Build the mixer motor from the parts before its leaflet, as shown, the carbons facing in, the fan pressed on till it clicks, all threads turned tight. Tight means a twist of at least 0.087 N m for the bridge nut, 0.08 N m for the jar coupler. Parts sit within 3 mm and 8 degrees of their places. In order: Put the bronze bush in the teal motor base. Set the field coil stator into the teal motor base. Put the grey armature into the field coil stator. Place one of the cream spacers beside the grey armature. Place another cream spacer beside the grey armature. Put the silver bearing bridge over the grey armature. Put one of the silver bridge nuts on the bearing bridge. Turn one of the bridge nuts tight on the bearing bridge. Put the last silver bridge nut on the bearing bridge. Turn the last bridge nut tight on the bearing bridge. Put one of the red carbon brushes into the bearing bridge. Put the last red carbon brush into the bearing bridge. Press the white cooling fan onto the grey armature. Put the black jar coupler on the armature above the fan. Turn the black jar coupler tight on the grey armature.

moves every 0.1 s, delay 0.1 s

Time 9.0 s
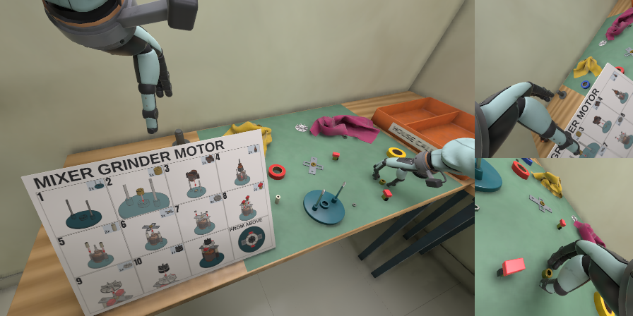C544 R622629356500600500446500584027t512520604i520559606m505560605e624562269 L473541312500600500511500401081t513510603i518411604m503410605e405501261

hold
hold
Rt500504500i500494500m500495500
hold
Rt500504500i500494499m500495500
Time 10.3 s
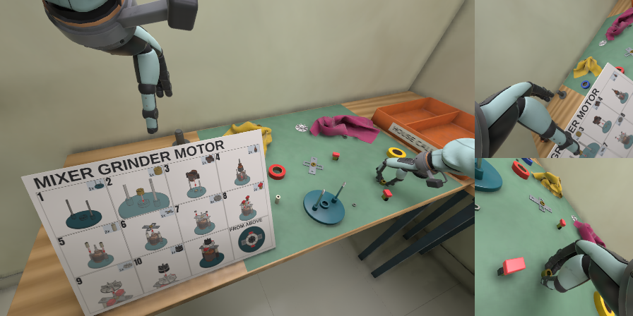C544 R622629355500600500446500584011t513525605i520549606m505548606e625562269 L473541312500600500511500401081t513510603i518411604m503410605e405501261

Rt501506499i500498499m500499499
Rt500505499i499497499m500498499
Rt500505499m500497499
Rt500506498i499496499
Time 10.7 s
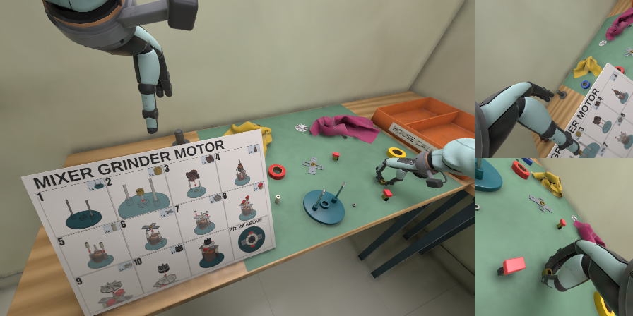C544 R622629355500600500446500584009t513527604i520549605m505549605e624562269 L473541312500600500511500401081t513510603i518411604m503410605e405501261

Rt500508498i499495499m500496499
hold
R499493499m500496498
R499483499
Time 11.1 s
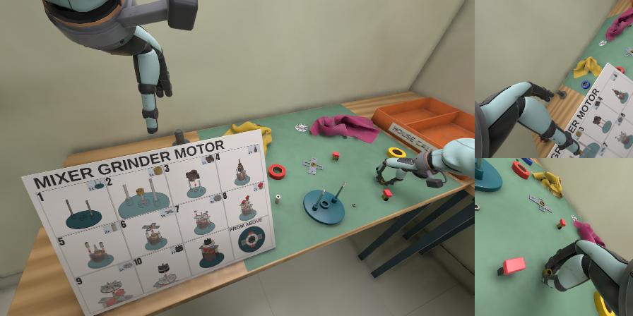C544 R622628355500600500446500584008t513527604i520548606m506548605e625562269 L473541312500600500511500401081t513510603i518411604m503410605e405501261

R495474497
R488467494500501501500t501509497
R479465490500502501500
R468468485500503500500t501511497i499495498m499495498
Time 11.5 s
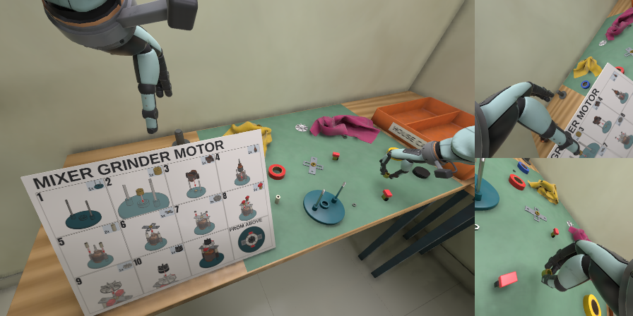C544 R617615353500600500447500585008t513527604i520548606m506548605e627553264 L472541312500600500511500401081t513510603i518411604m503410605e405501261

R460471483500503500500t500510497
R457473482499503501500
R456475481499504501500
R455479481500504501500
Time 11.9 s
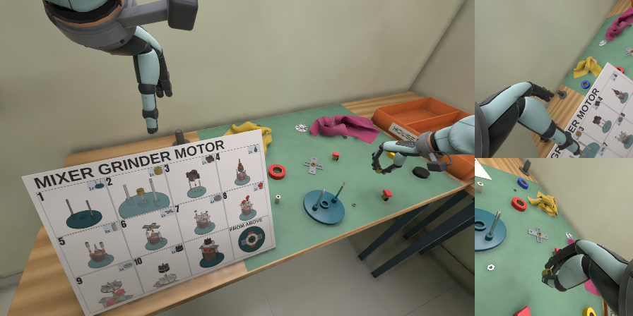C544 R602605347500600500452500588008t513528604i520548605m505548605e629545259 L473541312500600500511500401081t513510603i518411604m503410605e405501261

R453484480500504501500
R452488480499504501500
R453492480499504501500
R454496481499504501500
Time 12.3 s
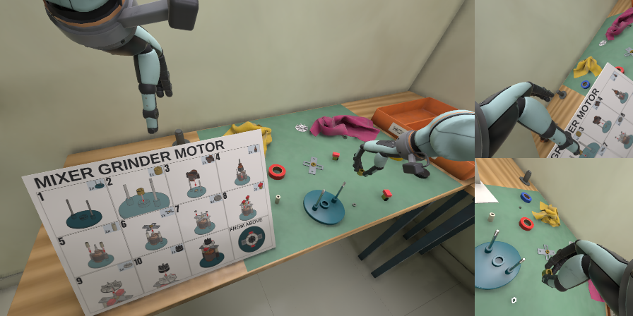C544 R579599337500600500458500591008t513528604i520548605m505548605e629540256 L473541312500600500511500401081t513510603i518411604m503410605e405501261

R461498484499503501500
R472498488500502501500
R483499492e497500507
R493499496
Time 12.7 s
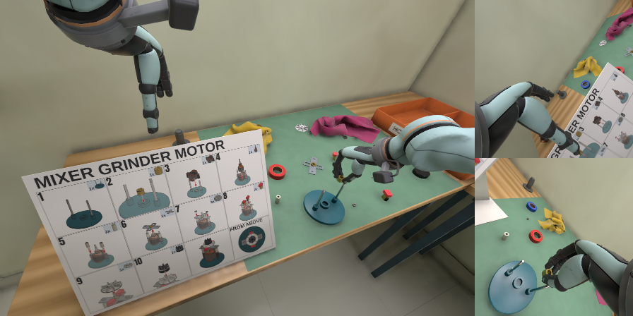C544 R567599332499600500462500592008t513528604i520548605m505548605e628541259 L473541312500600500511500401081t513510603i518411604m503410605e405501261

R498498498
hold
hold
R499498499500501500500
R499500498
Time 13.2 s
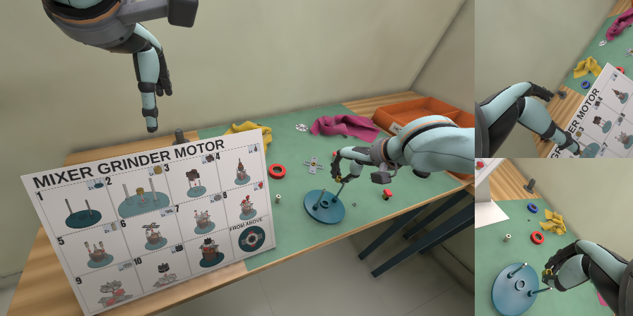C544 R566599332499600499461500592008t513528604i520548605m505548605e627540259 L473540312500600500511500401081t513510603i518411604m503410605e405501261

R498506497
R498512497
R498517497
R499521498
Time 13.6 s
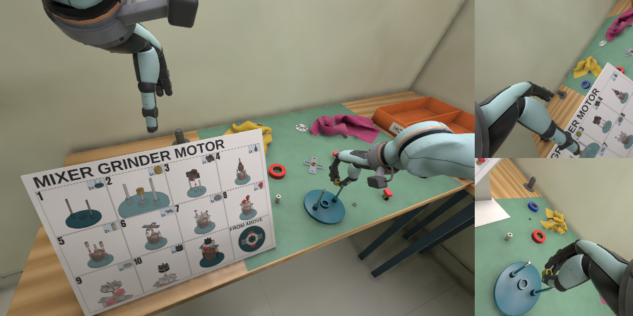C544 R566603331499600499462500593008t513528604i520548605m505548605e627542260 L473540312500600500511500401081t513510603i518411604m503410605e405501261

R499521499
R499521499
R499522499
R500521499
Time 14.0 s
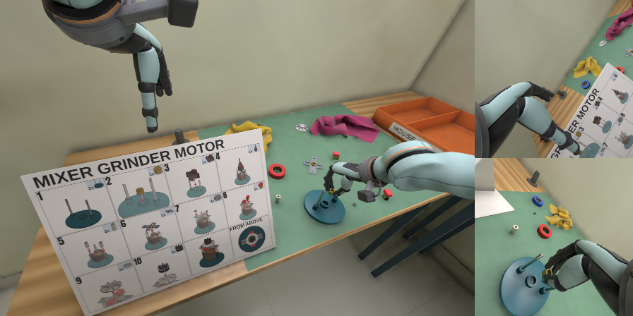C544 R565612331499600499462500593008t513528604i520548605m505548605e627545262 L473540312500600500511500401081t513510603i518411604m503410605e405501261

R499517499
R499513498
R499506498
R499500499
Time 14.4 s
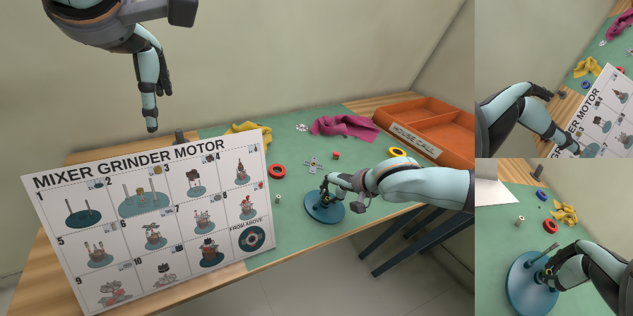C544 R565621331499600499462500593008t513528604i520548605m505548605e627550264 L473540312500600500511500401081t513510603i518411604m503410605e405501261

hold
hold
R500500499500500499500
R500502500
R499501499
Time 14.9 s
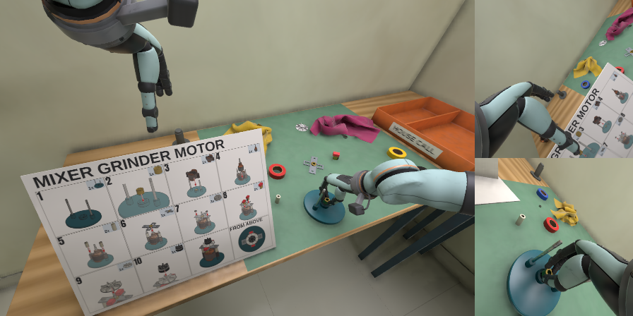C544 R566622331499600499462500593008t513528604i520548605m505548605e627550264 L473540312500600500511500401081t513510603i518411604m503410605e405501261

R499500499
R499500499
R499500500
R498499499
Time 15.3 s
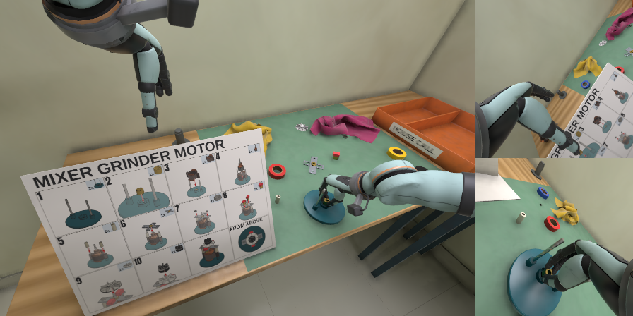C544 R566623331499600499462500593008t513528604i520548605m505548605e627551265 L473540312500600500511500401081t513510603i518411604m503410605e405501261

hold
R499498498
R499498498
R499498498
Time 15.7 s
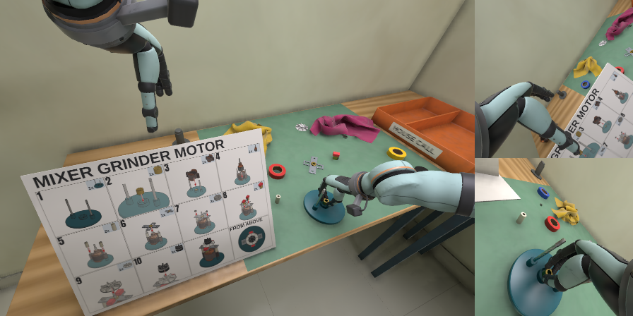C544 R565623331499600499462500593008t513528604i520548605m505548605e627551265 L473540312500600500511500401081t513510603i518411604m503410605e405501261

R500498498
R501499498
R500499499
R500498500
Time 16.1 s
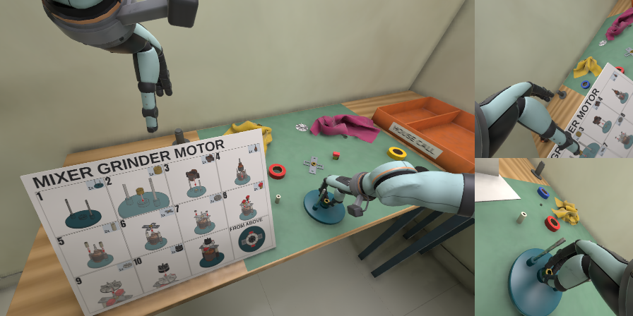C544 R566623331499600499462500593008t513528604i520548605m505548605e627551264 L473540312500600500511500401081t513510603i518411604m503410605e405501261

R500498500
R499498500
R498499500
R498499499
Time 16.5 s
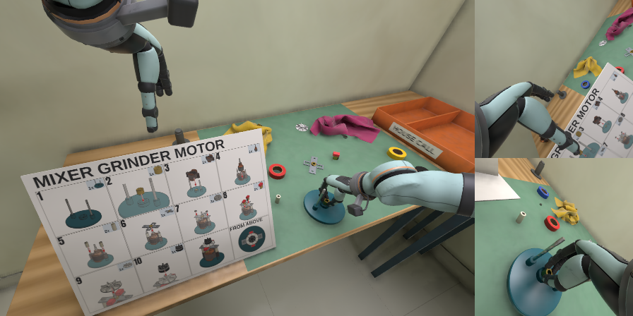C544 R566623331499600499462500593008t513528604i520548605m505548605e627551265 L473540312500600500511500401081t513510603i518411604m503410605e405501261

R499499498t499510497
R499500498
hold
R499499499
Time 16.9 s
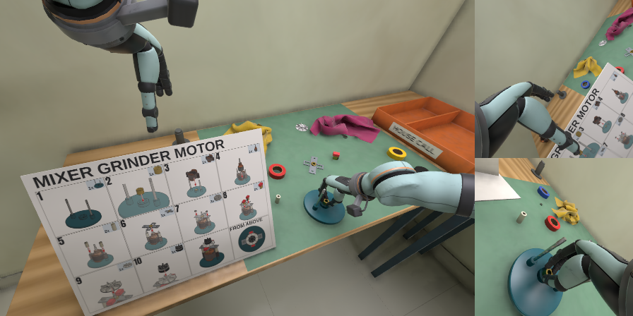C544 R565624331499600499462500593007t512528604i520548605m505548605e627551265 L473540312500600500511500401081t513510603i518411604m503410605e405501261

hold
hold
Rt500507498i499496499m500496498
Rt500502499i500499499m500499499
Rt500499500i500501500m500501500
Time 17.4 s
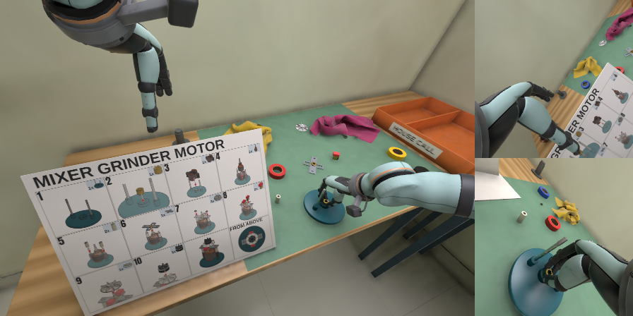C544 R565624331499600499462500593008t512527604i520548605m505548605e627552265 L473540312500600500511500401081t513510603i518411604m503410605e405501261

Rt500499500i500502500m500501500
Rt500499500i500502500m500502500
Rt500498500i500503500m500503500
Rt500495500i500507500m500507500
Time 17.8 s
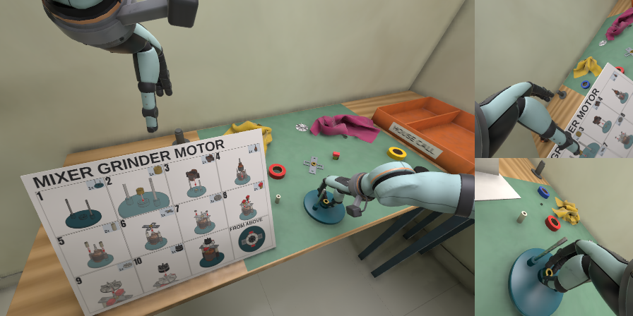C544 R565624331499600499462500593013t511525604i520551605m505551605e627551265 L473540312500600500511500401081t513510603i518411604m503410605e405501261

Rt501496500
Rt501498500
hold
hold
hold
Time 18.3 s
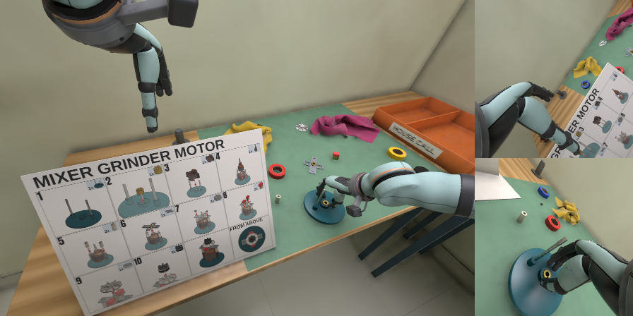C544 R565624331499600499462500593022t512522604i520557605m505557605e627551265 L473540312500600500511500401081t513510603i519411604m504410605e405501261

hold
hold
Li501500500m501500500
Li502500500
Lm502500500
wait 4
R500489499 L489499503500502500500t500498501i500503501m500503500
R500478499 L478499508500504500500t500496501i500505501m500502500
R498468498 L466498514500507500500t500486503i500509502m500507501
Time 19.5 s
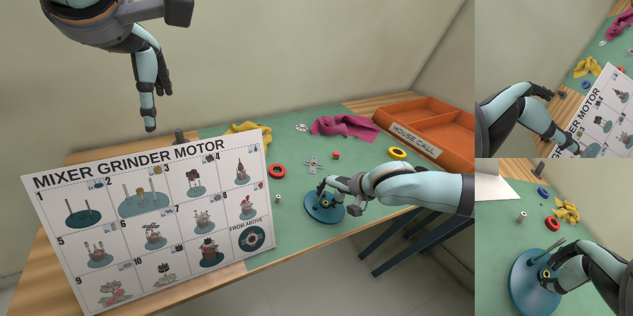C544 R565621331499600499462500593022t512522604i520557605m505557605e627549264 L469540314500600500508500400081t513510604i520412605m506412605e401504260

R498461499 L457499518500509500500t500497501i500502501m500502500
R499458499 L452500520500509500500t500489502i500504501m500506500
R500458499500501500500 L452502521500510500500t500505499i500497499m500499499
R500461499500507500500 L453506521501510500500m500498500
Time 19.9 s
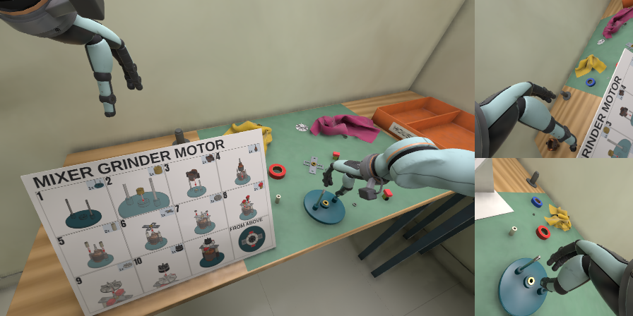C544 R566604331499600500463500593022t512522604i520557605m505557605e628541260 L451541322500600499495499400069t513500606i520418606m505417605e389515256

R501464500500512499500 L454511520501509500500
R502469500500515500500 L455517519500509500500
R502474500500516500500 L458523518500509500500
R502478500500516499500 L461529517501508501500
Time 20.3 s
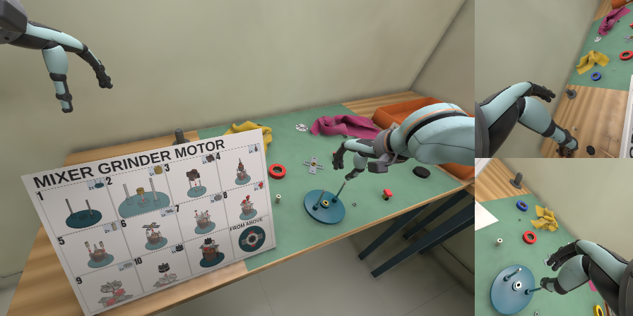C544 R566591331499600500478500597022t512522604i520557605m505557605e627538259 L433546330501600500482500402079t513506605i520415605m506414605e382522253

R502480500500515499500 L465533515501507501500
R501484500500511500500 L468537513500507500500
R501489500500508500500 L471540512500506500500
R501494499 L473541512501506500500
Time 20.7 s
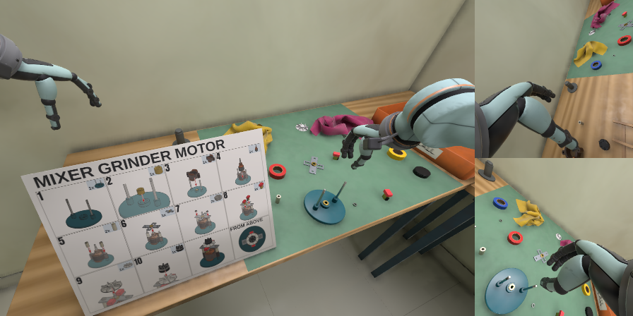C544 R567582332500600500501500600022t512522604i520557605m505557605e626537261 L415563338500600499469500405080t513507604i520415605m506414605e377533251

L474542512501506500500e497516503
Re499498501 L474542511500505500500
L474541511500505500500
R500498499 L474542511501506500500
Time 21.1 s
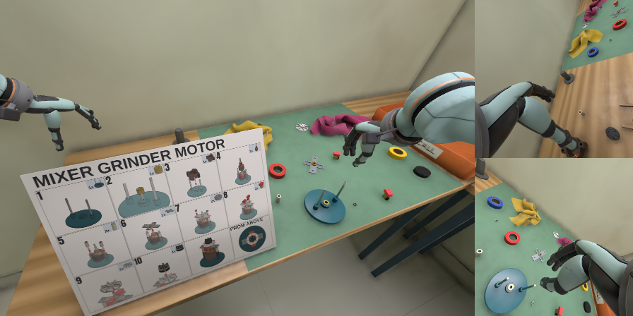C544 R567581331500600500503500600022t512522604i520557605m505557605e626536261 L405580343501600500462500407080t513507604i520415605m506414605e376538252

L473542511501506501500
L474540511501505501500
L477537510501505500500
L483528507500504501500
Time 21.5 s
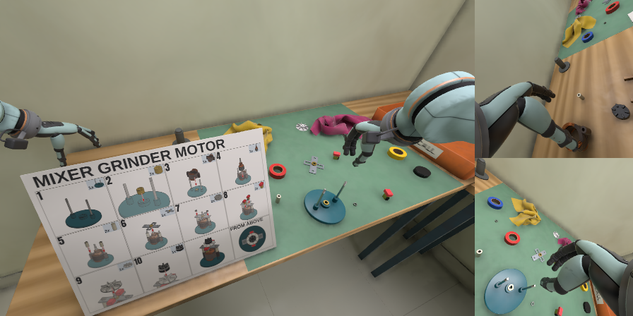C544 R567581331500600500503500600022t512522604i520557605m505557605e626536261 L393599349501600500454500411080t513507604i520415605m506414605e376549256

L489518505500502501500
L495508502
L499501499
hold
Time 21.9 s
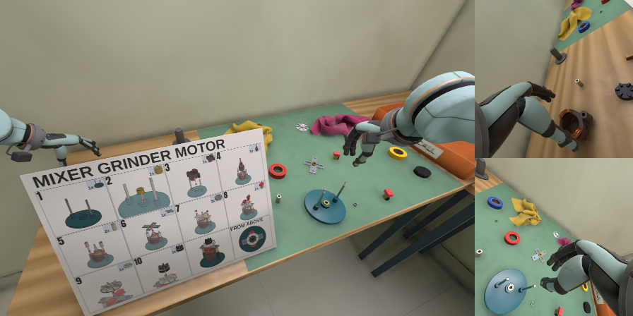C544 R567581331500600500503500600022t512522604i520557605m505557605e626536261 L387609351500600500450500413080t513507604i520415605m506414605e378556260

hold
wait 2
R501499499 L501497499
R501500499 L501496499
hold
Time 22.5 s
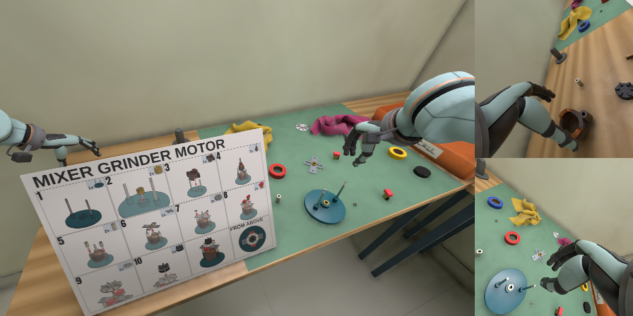C544 R567581331500600500503500600022t512522604i520557605m505557605e626536261 L387609351500600500451500413080t513507604i520415605m506414605e378556260

hold
hold
L499502500500503500500
L498506500501506500500
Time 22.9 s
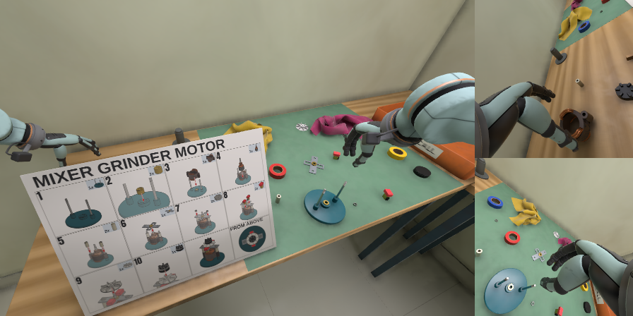C544 R567582331500600500503500600022t512522604i520557605m505557605e626536261 L387609351500600500450500413080t513507604i520415605m506414605e378556260

L497511500501508500500
L496516501500509500500
L497520501500507500500
L499520500
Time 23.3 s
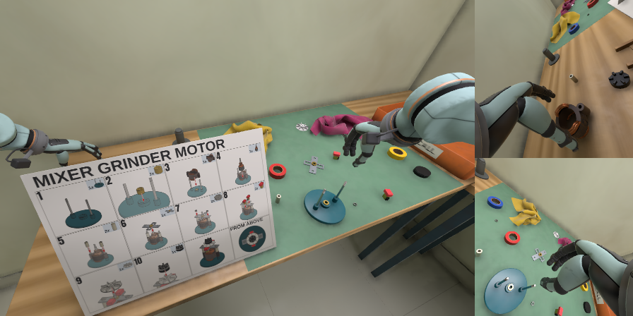C544 R567582331500600500503500600022t512522604i520557605m505557605e626536261 L385617352500600500439500421080t513507604i520415605m506414605e382562264

L500516498500501500500
L501511498
L500505499
hold
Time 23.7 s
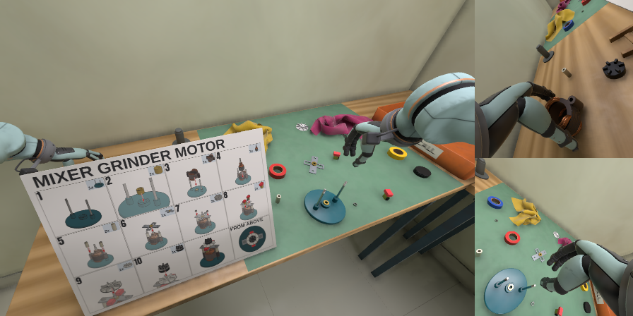C544 R567582331500600500503500600022t512522604i520557605m505557605e626536261 L385622352501600500438500421080t513507604i520415605m506414605e383566265

hold
Lt500497500i500504500m500502500
Lt500495500i500506500m500504500
Lt500495500m500504500
Lt500496500i500505500m500505500
